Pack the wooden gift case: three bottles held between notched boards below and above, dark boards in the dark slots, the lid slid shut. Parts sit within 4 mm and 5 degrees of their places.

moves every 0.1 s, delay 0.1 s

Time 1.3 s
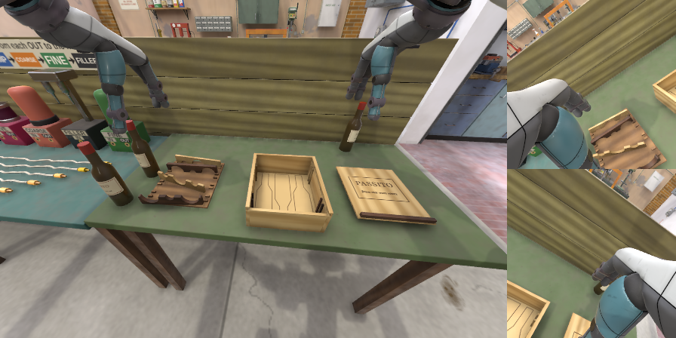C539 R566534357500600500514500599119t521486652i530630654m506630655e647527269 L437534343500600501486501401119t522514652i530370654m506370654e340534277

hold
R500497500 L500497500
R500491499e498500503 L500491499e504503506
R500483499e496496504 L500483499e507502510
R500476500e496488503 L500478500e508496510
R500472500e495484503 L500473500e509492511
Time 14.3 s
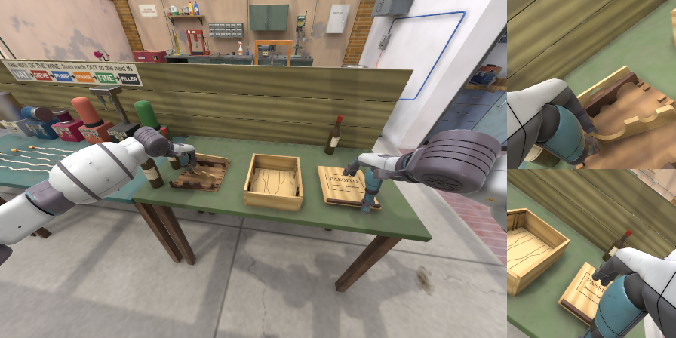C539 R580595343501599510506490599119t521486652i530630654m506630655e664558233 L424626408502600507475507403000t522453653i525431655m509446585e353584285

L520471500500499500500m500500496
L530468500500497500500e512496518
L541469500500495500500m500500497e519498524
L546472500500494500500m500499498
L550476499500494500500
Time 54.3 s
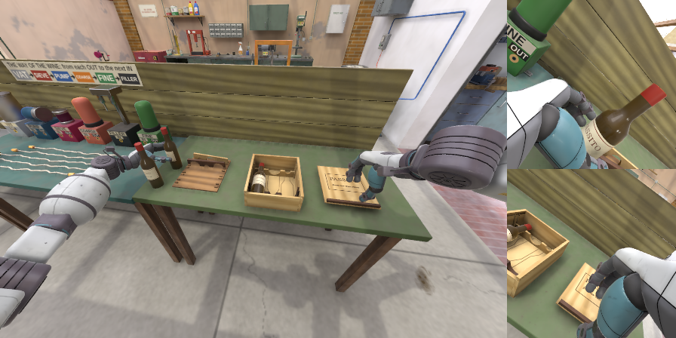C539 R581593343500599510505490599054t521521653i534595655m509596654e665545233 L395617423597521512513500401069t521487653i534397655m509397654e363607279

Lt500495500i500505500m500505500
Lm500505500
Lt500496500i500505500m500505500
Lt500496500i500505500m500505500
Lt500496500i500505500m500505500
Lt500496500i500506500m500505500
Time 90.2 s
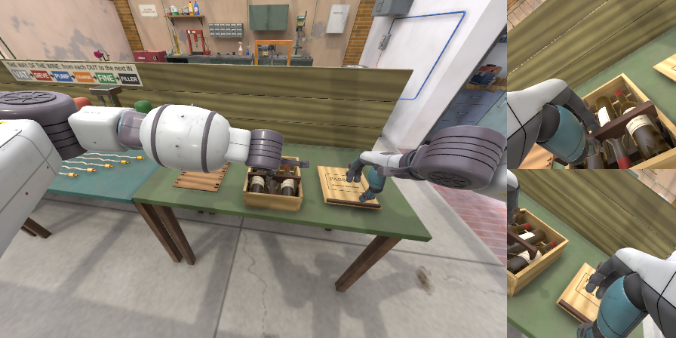C539 R581594343500599510505490599054t521521653i534595655m509596654e665545233 L513604368502599515492516402006t522454653i534428655m509427654e395537329

hold
L499501500498501499500
L499501500497502499500
L499502500
L500504500498501500500
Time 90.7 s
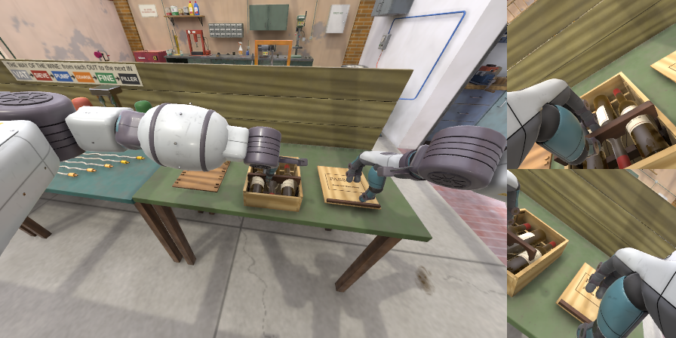C539 R581594343500599510505490599054t521521653i534595655m509596654e665545233 L513604368503599512490512401006t522454653i534428655m509427654e394538329

L500508500
L500510500
L500511500
L500509500
L500507500
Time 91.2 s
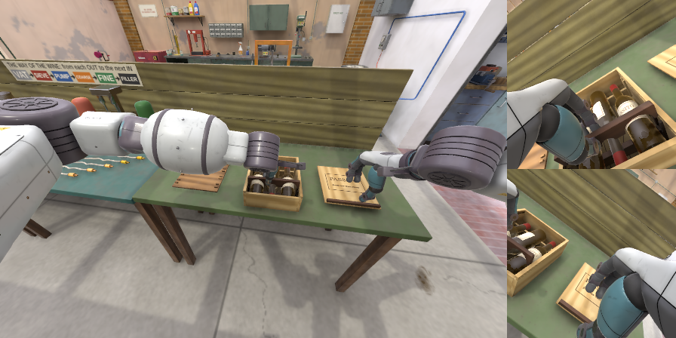C539 R581594343500599510505490599054t521521653i534595655m509596654e665545233 L513609368503599511489511401006t522454653i534428655m509427654e394541329

L500505500e500500500
L500504500e500499500
L500502500
hold
hold
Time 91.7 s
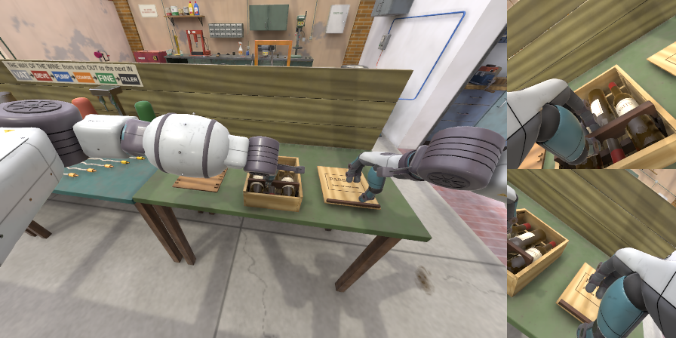C539 R581594343500599510505490599054t521521653i534595655m509596654e665545233 L513611368503599511489511401006t522454653i534428655m509427654e394541329

L500502500
L500504500499501500500
L500509501498501500500
L500512501497500501500t501483494i498510496m499508497
L500515500497500501500
L500514500e503505501
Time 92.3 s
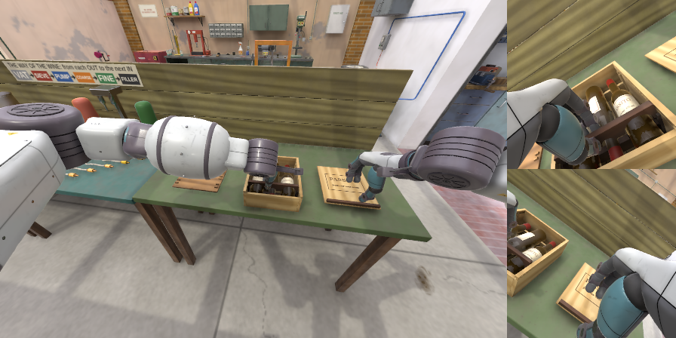C539 R581594343500599510505490599054t521521653i534595655m509596654e665545233 L513615368502600508489508401006t522454653i534429654m509428654e395544329

L500511500e502503501
L500505500
L500501500
L500500500
hold
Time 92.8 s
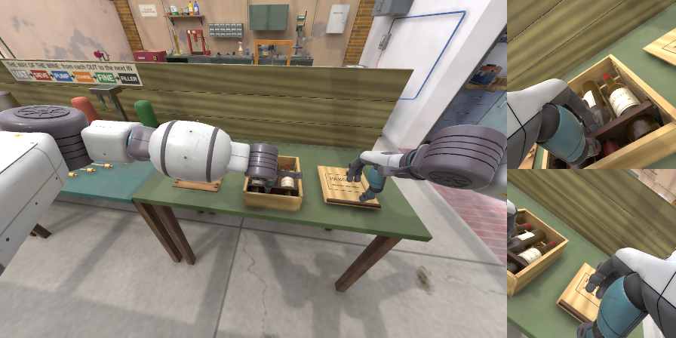C539 R581593343500599510505490599054t521521653i534595655m509596654e665544233 L513619368502600507489507401006t521455653i534429654m509428654e395544329

hold
Lt501486496i499507498m500506498
Lt500495498i500502499m500502499
Lt500501500i500499500m500499500
hold
